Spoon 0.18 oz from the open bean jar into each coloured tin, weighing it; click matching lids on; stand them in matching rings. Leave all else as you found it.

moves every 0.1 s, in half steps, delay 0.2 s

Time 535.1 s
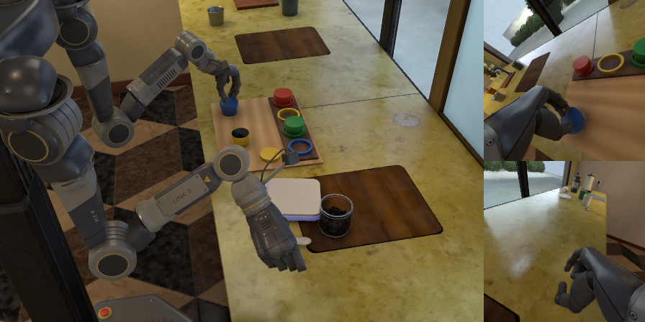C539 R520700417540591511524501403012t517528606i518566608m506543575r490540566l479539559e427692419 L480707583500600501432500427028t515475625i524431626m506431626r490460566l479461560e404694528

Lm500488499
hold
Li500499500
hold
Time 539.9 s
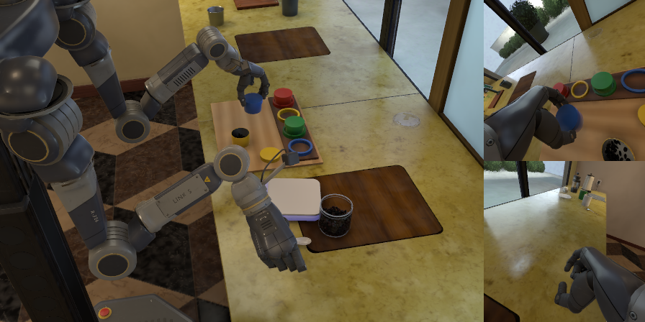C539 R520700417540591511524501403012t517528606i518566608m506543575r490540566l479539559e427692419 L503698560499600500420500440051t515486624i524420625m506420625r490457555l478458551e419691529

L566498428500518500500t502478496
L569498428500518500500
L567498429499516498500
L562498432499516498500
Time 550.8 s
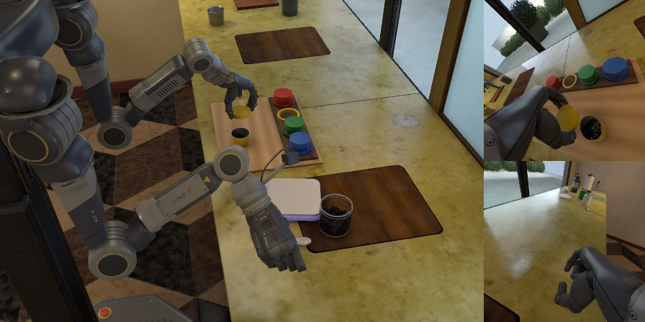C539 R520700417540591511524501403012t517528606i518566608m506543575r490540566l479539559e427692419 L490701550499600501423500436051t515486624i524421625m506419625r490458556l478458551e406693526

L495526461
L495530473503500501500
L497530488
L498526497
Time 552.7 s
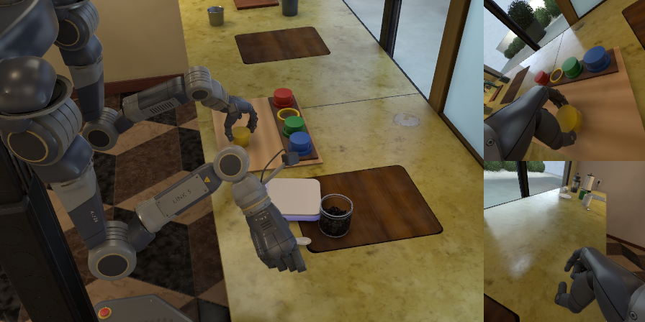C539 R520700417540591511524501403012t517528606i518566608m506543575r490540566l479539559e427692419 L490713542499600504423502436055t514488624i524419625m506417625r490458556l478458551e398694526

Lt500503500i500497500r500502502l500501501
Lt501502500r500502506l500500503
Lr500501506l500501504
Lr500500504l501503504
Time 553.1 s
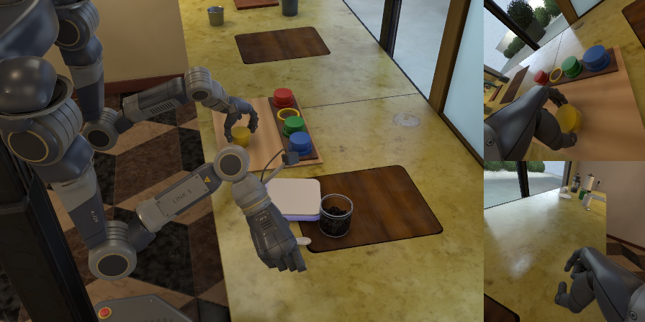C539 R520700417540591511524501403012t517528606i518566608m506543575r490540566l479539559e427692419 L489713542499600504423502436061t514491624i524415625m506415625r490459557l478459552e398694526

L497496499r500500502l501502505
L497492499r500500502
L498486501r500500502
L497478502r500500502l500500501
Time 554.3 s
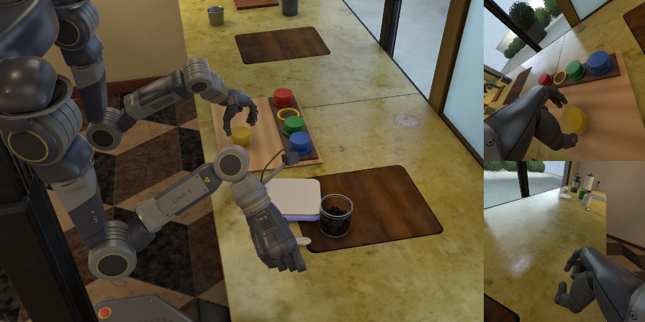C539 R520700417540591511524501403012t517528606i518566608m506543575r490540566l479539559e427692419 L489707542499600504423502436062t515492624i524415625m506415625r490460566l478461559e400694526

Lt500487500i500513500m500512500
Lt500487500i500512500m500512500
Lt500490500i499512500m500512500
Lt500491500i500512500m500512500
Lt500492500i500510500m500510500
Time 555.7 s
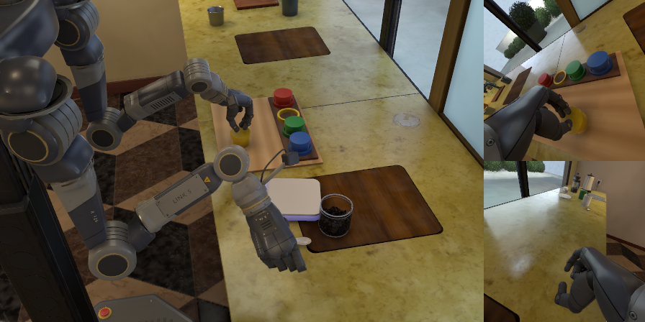C539 R520700417540591511524501403012t517528606i518566608m506543575r490540566l479539559e427692419 L489707542499600504423502436009t516465624i523442625m506441625r490460566l479461559e400694526

L497512499
L497516499
L497520499
L498528501
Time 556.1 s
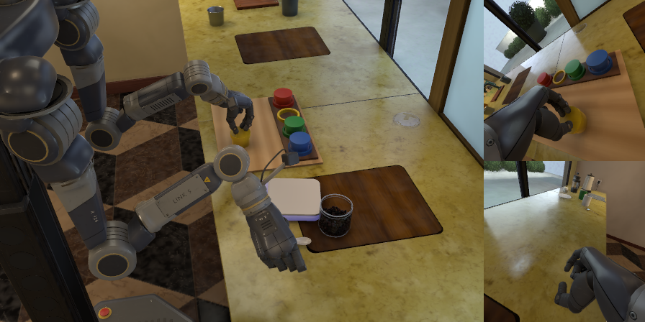C539 R520700416540591511524501403012t517528606i518566608m506543575r490540566l479539559e427692419 L489709542499600504423502436013t515467624i524439625m506439625r490460566l479461560e399694526

L498536501
L497542502t502500501
L497546502
L496550505t503498500m500501500
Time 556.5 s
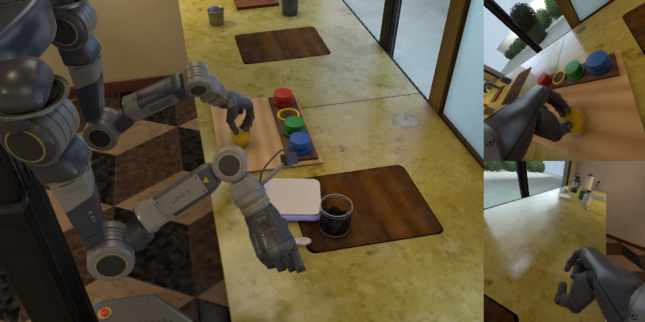C539 R519700416540591511524501403012t517528606i518566608m506543575r490540566l479539559e427692419 L490709542501600504423503436013t513467624i523439625m506439625r490460566l479461560e399694526

L497552507t503494499i500503499m500503499r500500498l500500498
L497548507t503492498i499504499m500504498r500500497l501500497
L497538507t504490498i499505499m500504498r500500497
L497524507t504489498r500500497l501499497
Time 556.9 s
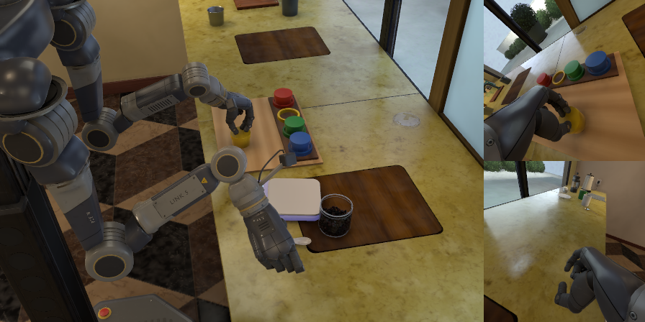C539 R519700416540591511524501403012t517528606i518566608m506543575r490540566l479539559e427692419 L489709542501600504423503436011t512466623i524439625m506441624r490460565l479461559e399694526

L497508507t504488497r500500497
L496496505t503491498r500500497l500500498
L492488502t500510503i501498501m500495502r500500502l500500502
L493486500i501495501
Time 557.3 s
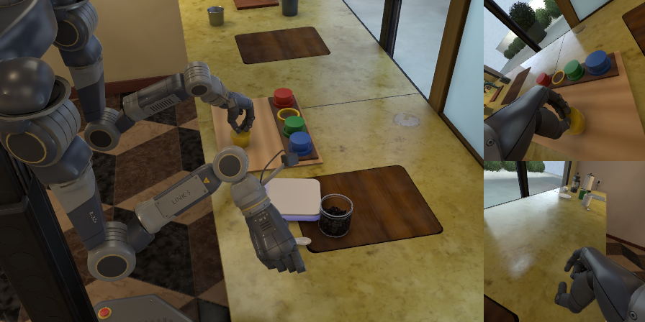C539 R520700417540591511524501403012t517528606i518566608m506543575r490540566l479539559e427693419 L490709542499600504423502436000t516456621i523443624m506444623r490460561l479460555e400694526

Li501496501m500496502r500501503l500500502
L499496498r500500502l500500502
Lt500501500r500500502
Ll500500502
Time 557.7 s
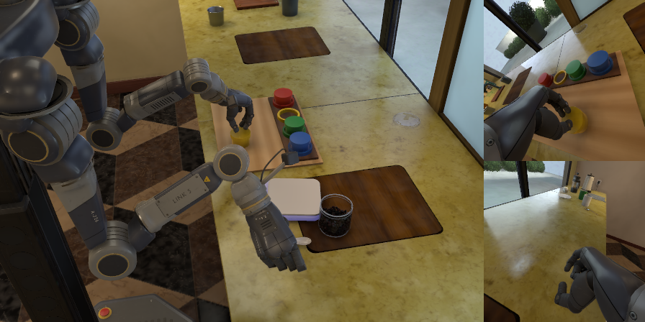C539 R520700416540591511524501403012t517528606i518566608m506543575r490540566l479539559e427693419 L489707543499600504423502436013t515467624i524439625m506439625r490460564l479460557e400694526

hold
Lt500504500i500496500m500496500
Lt500513500i500488500m500487500
Lt500520500i500480500m500480500
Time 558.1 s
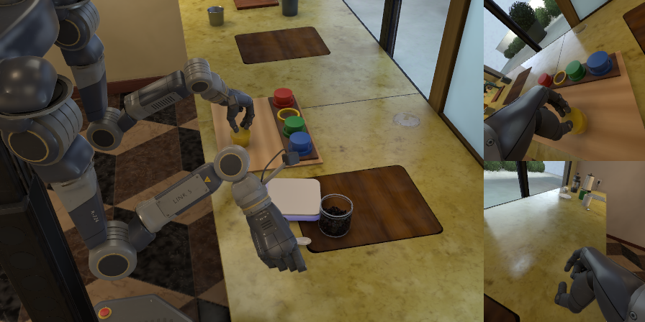C539 R520700417540591511524501403012t517528606i518566608m506543575r490540566l479539559e427692419 L490707543499600504423502436014t515467624i524439625m506439625r490460566l479461559e401694526

L497500499t500523500i500478500m500478500
Lm500485500
hold
hold
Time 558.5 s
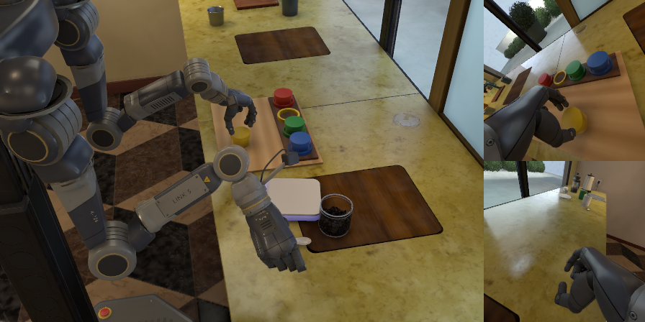C539 R520700417540591511524501403012t517528606i518566608m506543575r490540566l479539559e427692419 L489707542499600504423502436059t515490625i524416626m507416625r490460566l479461559e400694526

hold
hold
L498504501
L498510501497500499500
L498516501495500499500
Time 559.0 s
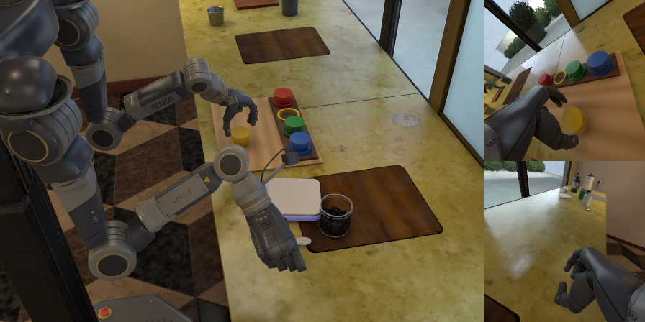C539 R520700417540591511524501403012t517528606i518566608m506543575r490540566l479539559e427692419 L489708542499600504423502436068t515495624i524412625m507412625r490460566l479461559e400694526

L498520501495500499500
L498518501496500498500
L498512501
hold
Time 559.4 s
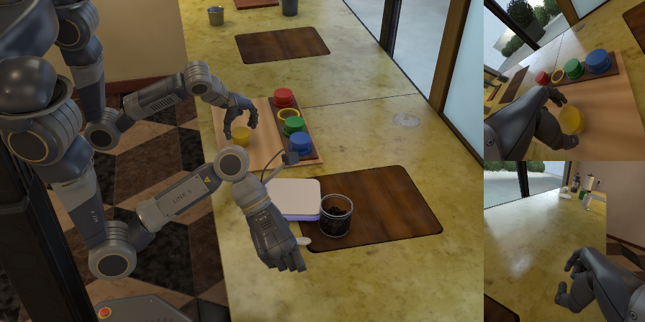C539 R520700417540591511524501403012t517528606i518566608m506543575r490540566l479539559e427692419 L489711543499600501423500436068t515495624i524412625m507412625r490460566l479461559e398694526

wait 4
L499498498
hold
hold
hold
Lt500495500i500505500m500505500
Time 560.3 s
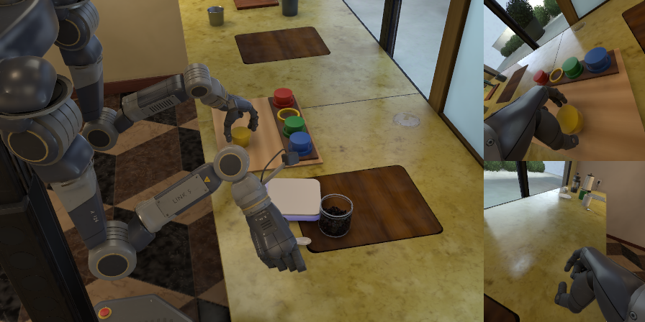C539 R520700417540591511524501403012t517528606i518566608m506543575r490540566l479539559e427692419 L490712542500600501423500436068t515495624i524412625m507412625r490460566l479461559e398694526

hold
Lt500495500i500505500m500505500
Lt500495500i500505500m500505500
Li500505500m500505500
Lt500496500i500505500m500505500
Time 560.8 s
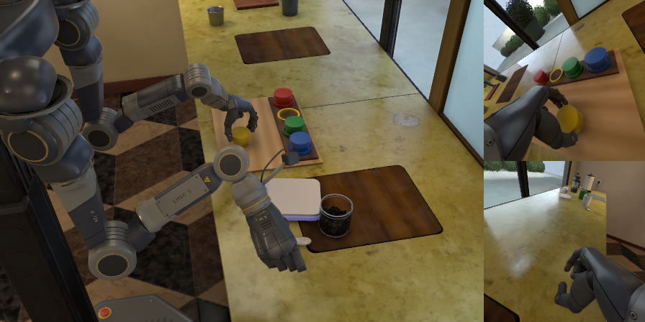C539 R520700417540591511524501403012t517528606i518566608m506543575r490540566l479539559e427692419 L490712542500600501423500436056t515489624i524418625m507418625r490460566l479461559e398694526

Lt500495500i499502500m500503499
Lt501480497i499508499m500509498r500499498l500500498
Lt502466493i498515498m499515496r500500497
Lt503462490i498518497m499517495r500500497l501500497
L497492499t503462490i498520496m500520494r500500497
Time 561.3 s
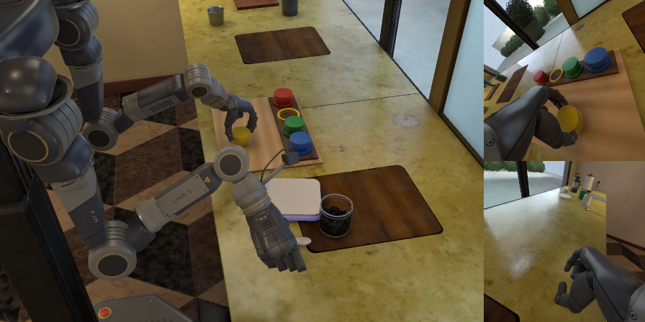C539 R520700417540591511524501403012t517528606i518566608m506543575r490540566l479539559e427692419 L490712542500600501423500436051t515486624i524421625m506420625r490460564l478460558e398694526

L497480499i498521496r500500497l501499498
L497462499r500500497l500500498
L497444499498500501500r500500497l500500498
L497442499
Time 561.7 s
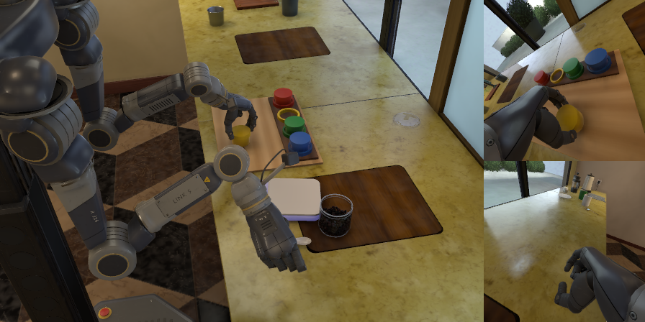C539 R520700417540591511524501403012t517528606i518566608m506543575r490540566l479539559e427692419 L489709542500600501423500436050t515486625i524422625m506421625r490460561l479460555e400694526

L498456501t503462489r500499498l500499498
L498474501
hold
Lr499499498l500499498
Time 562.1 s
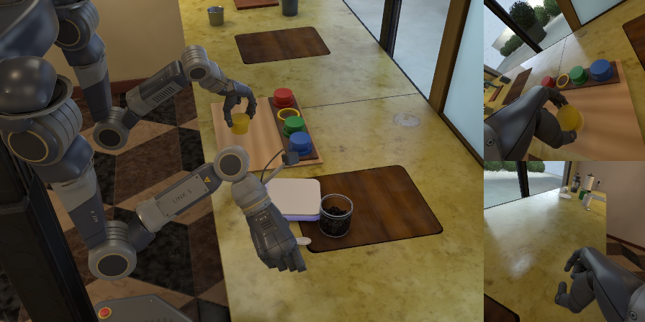C539 R520700417540591511524501403012t517528606i518566608m506543575r490540566l479539559e427692419 L489699542500600500423500436050t515486624i524422625m506421625r490459558l479460553e406693526

hold
hold
L513498511500502500500t502467492i498517497m500517496r500498499
L531498524500506500500t502470493i498516497m500516496
L554498542500510500500t501475495i498513498m500513497
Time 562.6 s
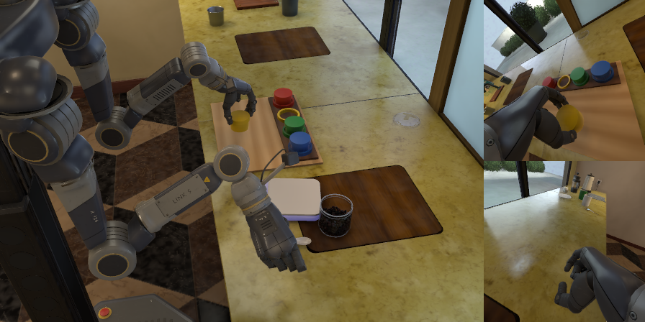C539 R520700417540591511524501403012t517528606i518566608m506543575r490540566l479539559e427692419 L490698543499600500423500436050t515486624i524422625m506421625r490458556l478458551e408693526

L572500557499514498500t501479496i499511498m500511497
L585500568501516497500
L589498570502518499500
L586496570502516499500
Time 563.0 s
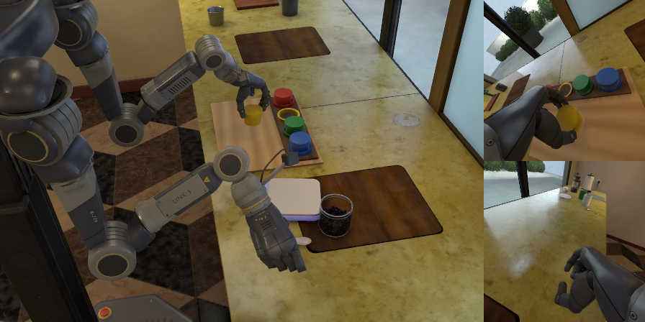C539 R520700417540591511524501403012t517528606i518566608m506543575r490540566l479539559e427692419 L506698555499600500417499444050t515487624i524422625m506421625r490457555l478458551e421690528

L579496562501514497500
L558498547501512497500
L536498529501508497500
L517498513
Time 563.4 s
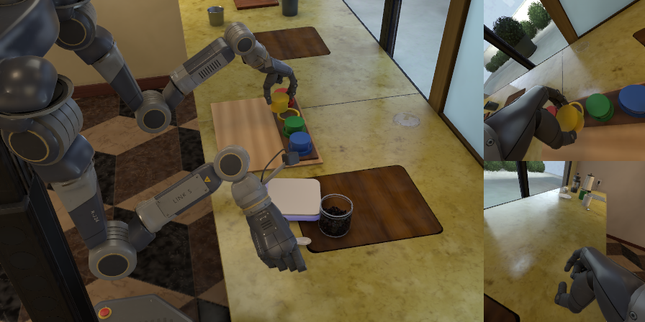C539 R520700417540591511524501403012t517528606i518566608m506543575r490540566l479539559e427692419 L523698568499600500411499454050t515487624i525422625m506421625r490457555l478458551e435683534

hold
L498498501
hold
hold
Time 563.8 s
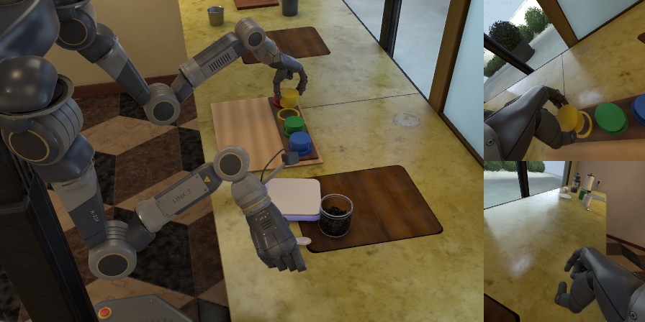C539 R520700417540591511524501403012t517528606i518566608m506543575r490540566l479539559e427693419 L526698570500600500411500455050t515487624i525422625m506421625r490457555l478458551e437682535

hold
L495510499
L493522500502500499500
L493536500
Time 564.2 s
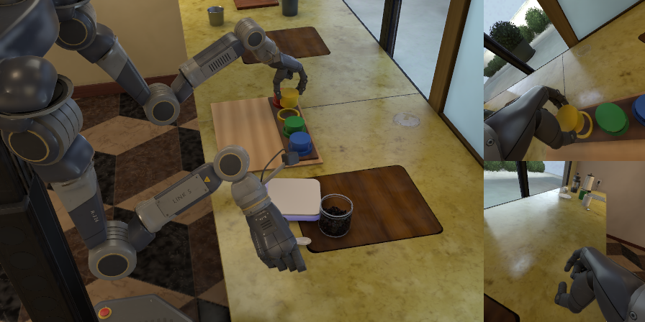C539 R520700417540591511524501403012t517528606i518566608m506543575r490540566l479539559e427692419 L526698570500600500411500455050t515487624i525422625m506421625r490457555l478458551e436682535

L496546500503500501500
L497544499
L497534499
L497522499
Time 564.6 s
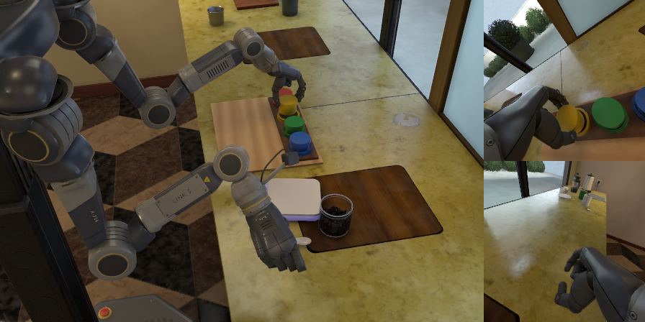C539 R520700417540591511524501403012t517528606i518566608m506543575r490540566l479539559e427692419 L525707570500600502411501455050t515487624i525422625m506421625r490457555l478458551e433684534

L495516499
hold
hold
L496506500498500501500
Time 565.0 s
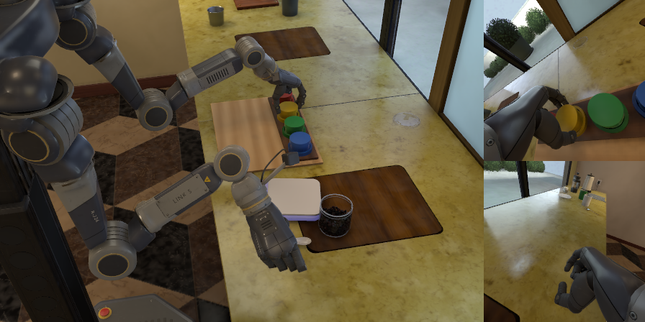C539 R520700417540591511524501403012t517528606i518566608m506543575r490540566l479539559e427692419 L525711570501600502411502455050t515486624i525422625m506421625r490457555l478458551e432685534

hold
Lt502484498i498509499m500509499
Lt500495500i499503500m500503500
Lt500501500i500499500m500499500
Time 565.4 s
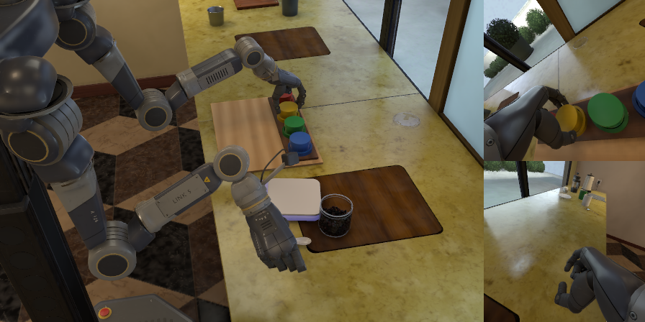C539 R520700417540591511524501403012t517528606i518566608m506543575r490540566l479539559e427692419 L525711570501600502410502455052t515487624i524421625m506420625r490457555l478458551e432685534

Lt500502500i500498500m500498500
Lt500503500i500497500m500497500
L497502499t500504500i500496500m500496500
Lt500509500i500490500m500490500r500502504l500501504
Lt500507500i500492500m500493500r500501503l500501503
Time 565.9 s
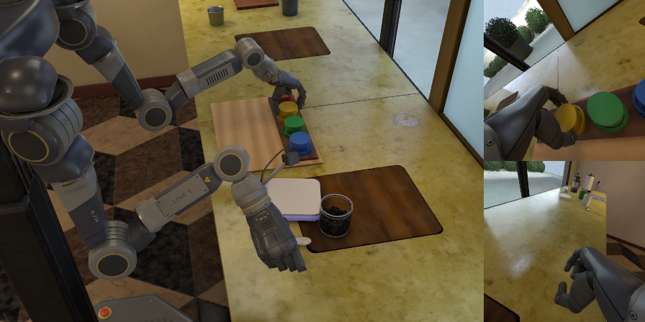C539 R520700417540591511524501403012t517528606i518566608m506543575r490540566l479539559e427693419 L525712570500600501411501455058t515490624i524417625m506417625r490457555l478458551e431685534

Lr500502506l501502505
Lt500501500i499499500l500500503
Li499500500l500499503
L497496499r500500502l500500502
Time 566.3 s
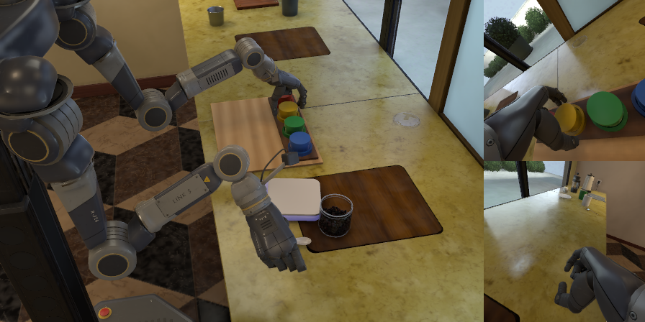C539 R520700417540591511524501403012t517528606i518566608m506543575r490540566l479539559e427692419 L525712570500600501411501455072t515497624i524409625m506410625r490459562l478460556e431685534

L497492499r500500502l500500502
L497480499r500500502
L496466500r500500502l501500501
L485454498r500500502
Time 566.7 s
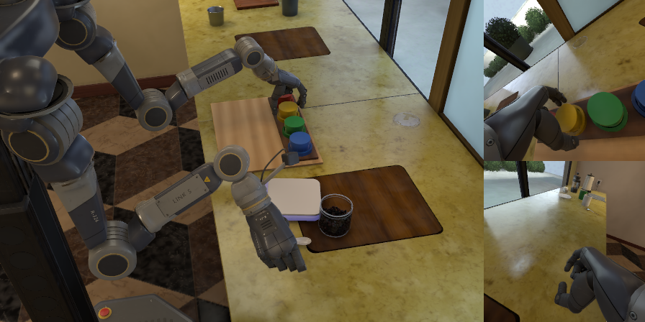C539 R520700417540591511524501403012t517528606i518566608m506543575r490540566l479539559e427692419 L525709570500600501411501455072t515497624i524409625m506410625r490459564l478460558e432685534

L469446495
L448444491l500501501
L433444489
L428446489
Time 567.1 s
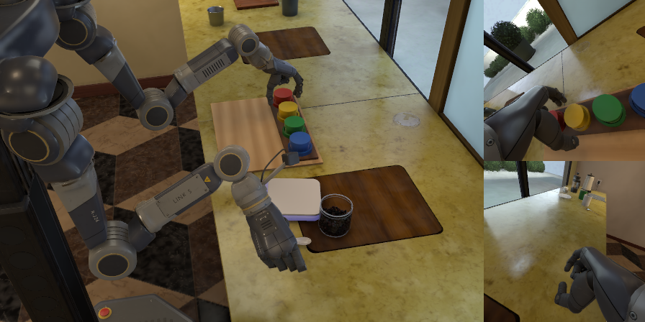C539 R520700417540591511524501403012t517528606i518566608m506543575r490540566l479539559e427692419 L517697569501600502411501455072t515497624i524409625m506410625r490460566l479460559e431685534

L431450490
L446462493
L466476495
L484488496
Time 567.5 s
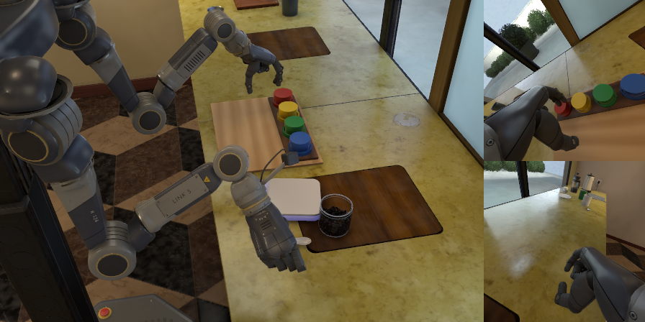C539 R520700417540591511524501403012t517528606i518566608m506543575r490540566l479539559e427692419 L505688567501600502411502455072t515497624i524409625m506410625r490460566l478461560e427687533

hold
L497500499
hold
hold
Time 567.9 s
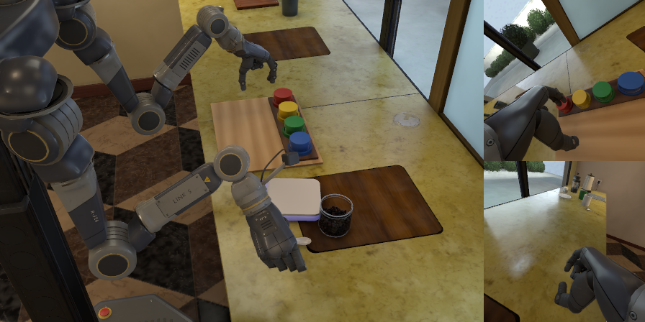C539 R520700417540591511524501403012t517528606i518566608m506543575r490540566l479539559e427692419 L503687567500600501411501455072t515497624i524409625m506410625r490460566l478461560e426688533

hold
hold
hold
hold
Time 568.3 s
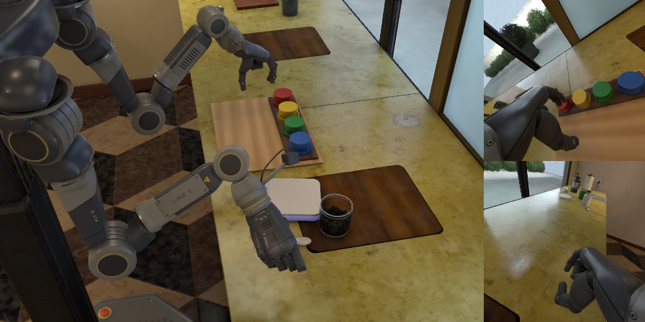C539 R520700417540591511524501403012t517528606i518566608m506543575r490540566l479539559e427692419 L503687567500600501411501455072t515497624i524409625m506410625r490460566l478461560e426688533

hold
hold
hold
hold
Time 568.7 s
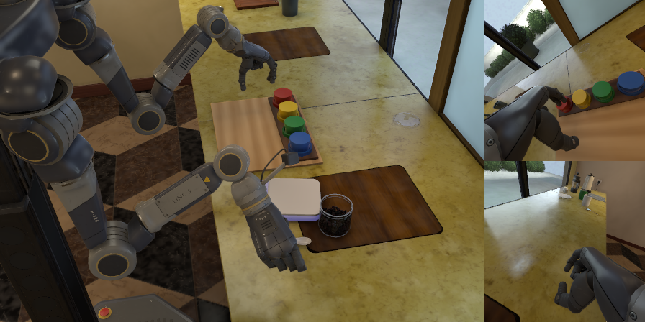C539 R520700417540591511524501403012t517528606i518566608m506543575r490540566l479539559e427692419 L503687567500600501411501455072t515497624i524409625m506410625r490460566l478461560e426688533

done
